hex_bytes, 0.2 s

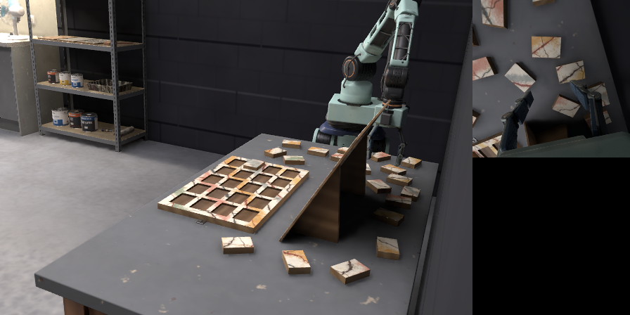R 533 516 1527, -1 100 0, 81 1 -59, 91. Base. Camera 599, 1 33 94, 100 -4 0

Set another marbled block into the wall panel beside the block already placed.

8689FE8977F780083F56E800800800
